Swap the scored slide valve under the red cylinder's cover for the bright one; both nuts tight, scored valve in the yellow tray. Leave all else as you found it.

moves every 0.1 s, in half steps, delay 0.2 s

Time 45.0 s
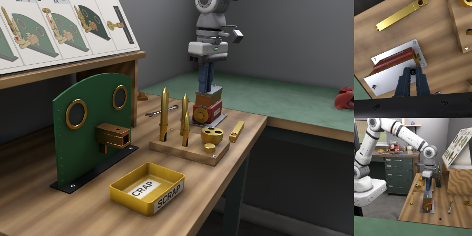C519 R523555465500600500439500420009e589456413

R502498499500380500500
R502498499500378500500
R502498499500378500500
R502498501500378500500
R502498501500380500500
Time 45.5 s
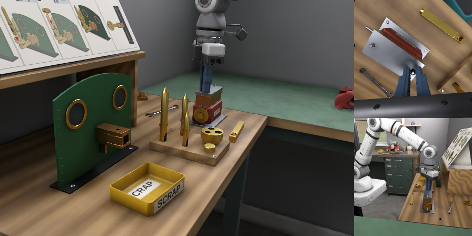C519 R523555465500600500539500408009e589456413

R502498501500380500500
R502498501500380500500
R501498502500378500500
R501498502500378500500
R501498502501380502500
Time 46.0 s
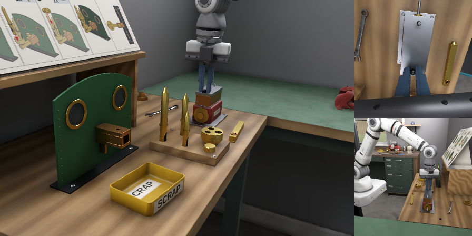C519 R523555465500600500599500487009e589456413

R501498502501388502500
R501498502501426502500
R501498502500468500500
hold
hold
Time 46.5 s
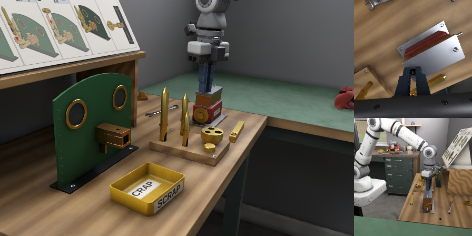C519 R523555465500600500575500566009e589456413

R501498502500502500510
R501498502500502500507
hold
hold
R499500498500508500500
R499500498500548500500
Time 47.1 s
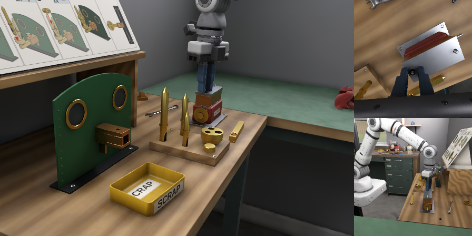C519 R523555465500600499575500566016e589456413

R500500500502592499500
R500500500502620499500
R500500500500626500500
R500500500500626500500
R502498499500626500500
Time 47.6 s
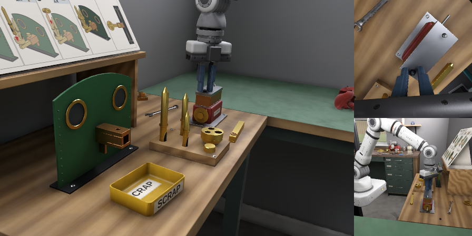C519 R523555465500600500598500520016e589456413

R500500500500626500500
R500500500500626500500
R500500500499626498500
R500498500499626498500
R500498500500626500500
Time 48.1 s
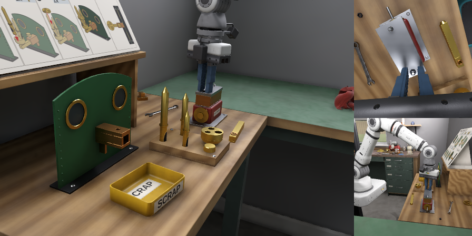C519 R523555465500600500563500422016e590456413

R500500500500626500500
R502500499500626500500
R500500500500626500500
R500500500500626500500
R500500500500626500500
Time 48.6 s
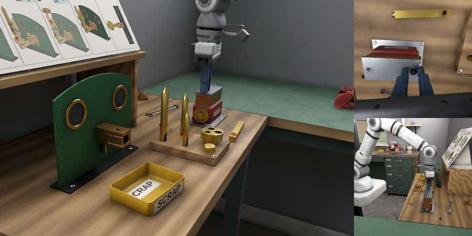C519 R523555465500600500460500408016e589456413

R500500500500626500500
R502498499500624500500
R499498498500624500500
R500500500500626500500
R500500500500626500500
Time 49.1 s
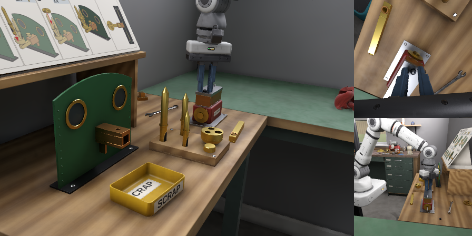C519 R523555465500600500400500493016e590456413

R500500500500626500500
R500498500500626500500
R500500500500618500500
R502500499500578500500
hold
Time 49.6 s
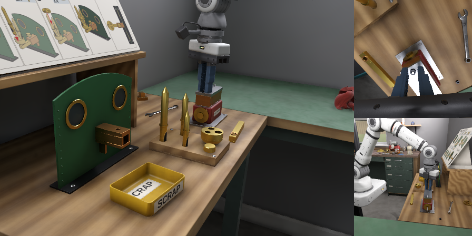C519 R523555465500600500448500585016e589456413

R500498500500506500500
hold
hold
R500500500500500500484
hold
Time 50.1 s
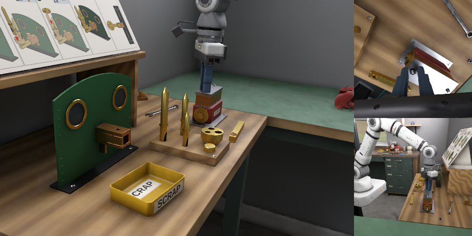C519 R523555465500600500480500598016e590456413

hold
hold
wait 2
R500500500500472500500
R500500500500426500500
R500498500500390500500
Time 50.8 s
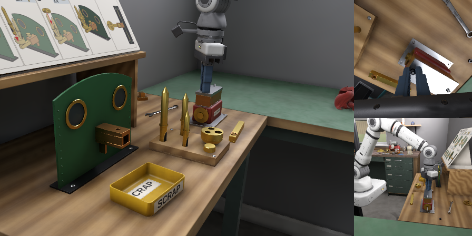C519 R523555465500600500480500598009e590456413

R500498500500378500500
R500498500500374500500
R500498500500374500500
R500498500500374500500
R500498500500374500500
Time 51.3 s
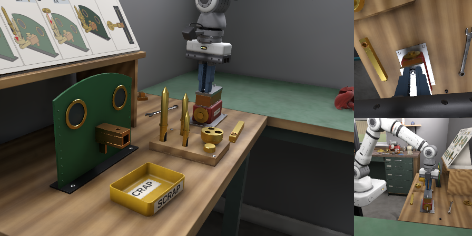C519 R523555465500600500413500549009e589456413

R500498500498374501500
R500498500498374501500
R500498500500374500500
R500498500500374500500
R500498500500374500500
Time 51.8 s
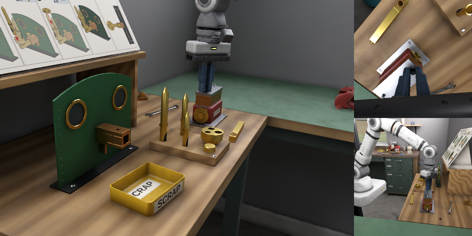C519 R523555465500600499416500445009e589456413

R500498500500374500500
R500498500501374502500
R500498500501374502500
R501498502498374501500
R501498502500374500500
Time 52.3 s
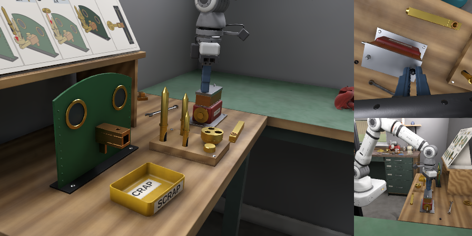C519 R523555465500600500510500401009e589456413

R501498502500376500500
R501498502501376502500
R501498502500374500500
R501498502500374500500
R501498502500374500500
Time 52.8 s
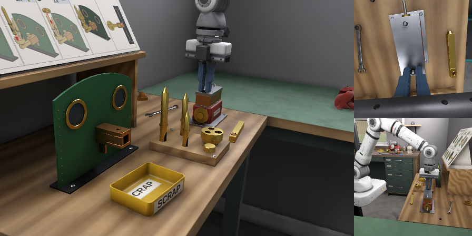C519 R523555465500600500593500463009e589456413

R501498502501374502500
R501498502501400502500
R501500502501446502500
hold
hold
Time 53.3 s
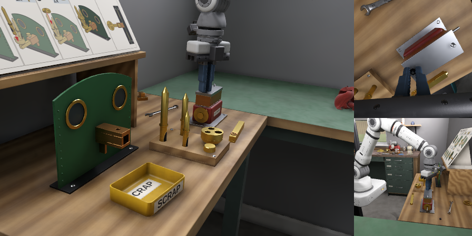C519 R523555465500600500579500561009e589456413

hold
R501500502500500500510
R501500502500500500507
hold
R500500500
R499498498500528500500
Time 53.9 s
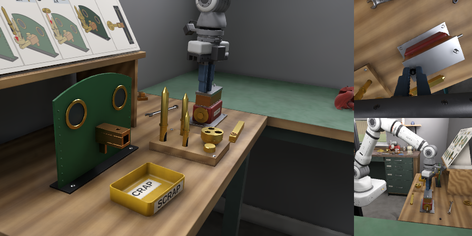C519 R523555465500600500574500567015e590456413

R499500498500574500500
R500500500500610500500
R500500500499624498500
R500498500499626498500
R500500500501626498500
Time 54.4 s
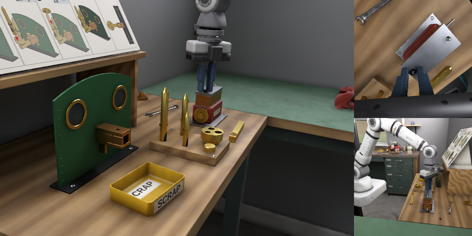C519 R523555465500600500595500530016e590456413

R500500500502626499500
R500500500500626500500
R502498499500626500500
R502498499500626500500
R500500500500626500500
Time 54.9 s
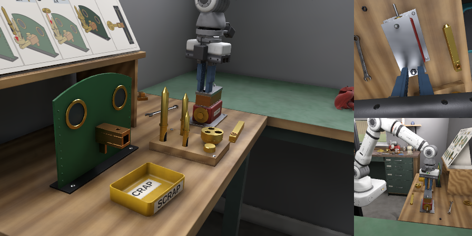C519 R523555465500600500571500430016e589456413

R500500500500626500500
R500500500499626498500
R500500500499624498500
R500500500500624500500
R500500500500626500500
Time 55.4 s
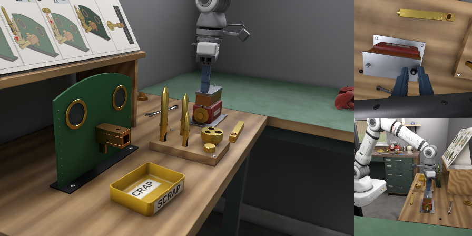C519 R523555465500600500470500405016e589456413

R500498500500626500500
R500500500500626500500
R500500500502626499500
R502498499500626500500
R499498498500626500500
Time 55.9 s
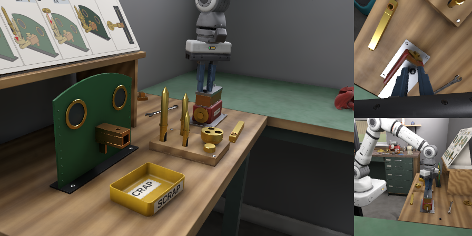C519 R523555465500600500402500482016e589456413

R500500500500626500500
R500500500499626498500
R500500500500626500500
R500500500500600500500
R500500500500554500500
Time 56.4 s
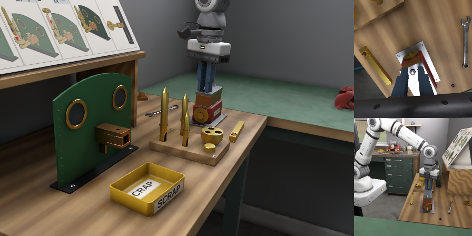C519 R523555465500600500439500579016e589456413

hold
hold
hold
R500498500500498500484
hold
hold
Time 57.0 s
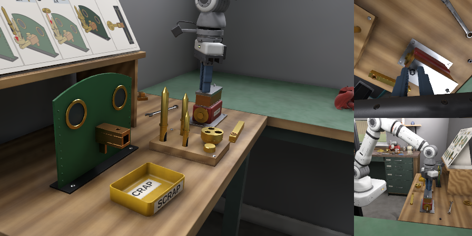C519 R523555465500600500480501598016e589456413

R500500500
R501500502502492499500
R500500500502452499500
R502498499501408502500
R502498499501380502500
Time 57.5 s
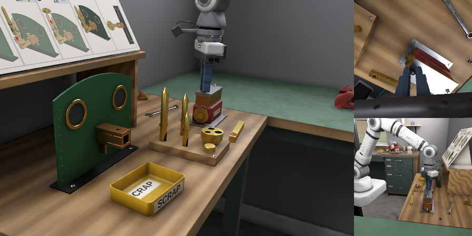C519 R523555465500600500478500597009e589456413

R502498499500374500500
R502498499499374498500
R500498500499374498500
R500498500500374500500
R500498500500374500500
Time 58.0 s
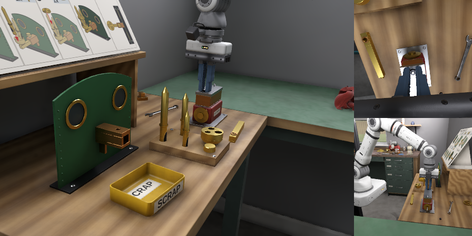C519 R523555465500600500408500539009e590456412

R500498500500374500500
R500498500500374500500
R500498500500374500500
R500498500500374500500
R500498500500374500500
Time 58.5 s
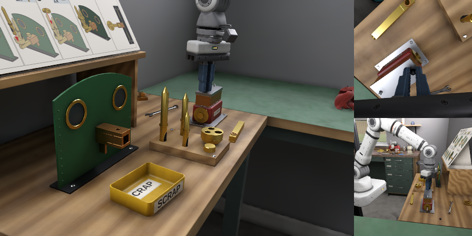C519 R523555465500600500423500436009e590456412

R500498500500374500500
R500498500500374500500
R500498500500374500500
R500498500500376500500
R500498500500376500500
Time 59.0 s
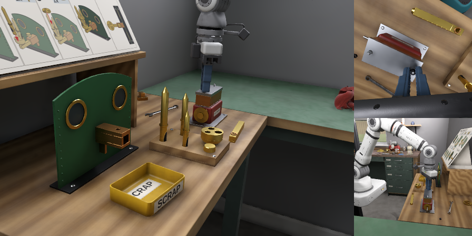C519 R523555465500600500521500402009e590456412

R500498500500374500500
R500498500500374500500
R500498500500374500500
R500498500500374500500
R500498500500374500500
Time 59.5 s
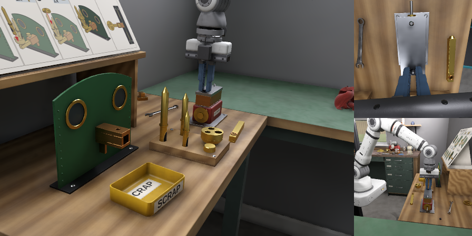C519 R523554465500600500596500473009e590456412

R500498500500382500500
R502498499500422500500
hold
R502498499500494500500
hold
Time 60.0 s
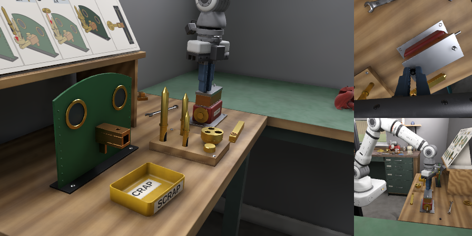C519 R523554465500600500576500565009e590456412

hold
R502498499500500500510
R502498499500500500507
hold
hold
hold
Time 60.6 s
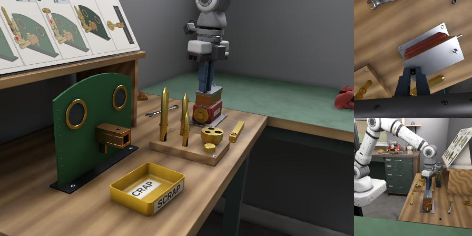C519 R523554465500600500574500567011e590456412

hold
R500500500500526500500
R500500500500572500500
R500500500500610500500
R500500500500624500500
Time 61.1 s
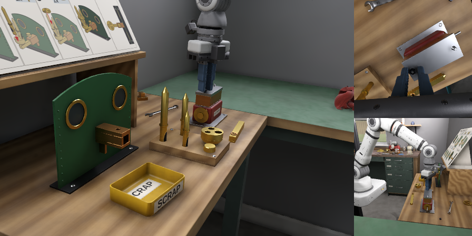C519 R523554465500600500582500558016e590456412

R500500500500626500500
R500500500500626500500
R500500500500626500500
R500500500500626500500
R500500500500626500500
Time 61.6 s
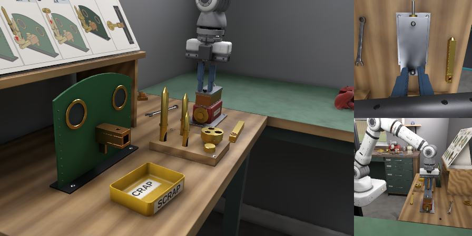C519 R523554465500600500590500457016e590456412

R500498500500626500500
R499498498500626500500
R499498498500626500500
R500500500500626500500
R500500500500626500500
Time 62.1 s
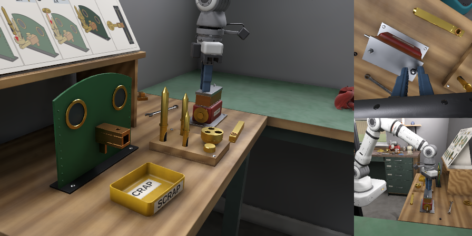C519 R523554465500600500503500400016e590456412

R502500499500626500500
R502500499500626500500
R500500500500626500500
R500500500500626500500
R500500500500626500500
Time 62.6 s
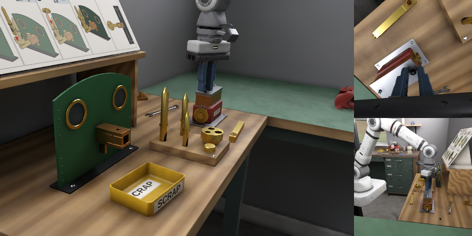C519 R523554465500600500413500451016e590456412

R500498500500626500500
R500498500500626500500
R500500500500624500500
R500500500500624500500
R500500500500626500500
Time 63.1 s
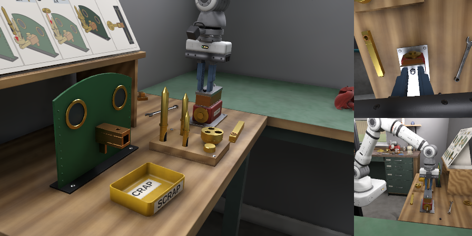C519 R523554465500600500417500555016e590456413

R500500500502600499500
R502500499502554499500
hold
R500498500
hold
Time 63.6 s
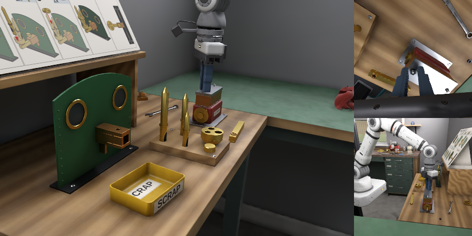C519 R523554465500600500480500598016e589456413

R500500500500500500484
hold
hold
hold
hold
hold
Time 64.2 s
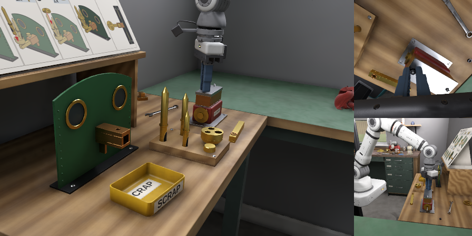C519 R523554465500600500480500598010e590456412

R500498500500492500500
R500498500500452500500
R500498500499406502500
R500498500499380502500
R500498500500374500500
R500498500500374500500
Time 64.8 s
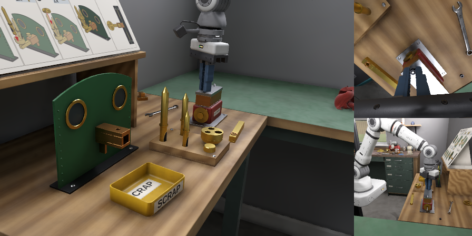C519 R523554465500600500441500581009e590456412

R500498500500374500500
R500498500500374500500
R500498500500374500500
R500498500500374500500
R500498500500374500500
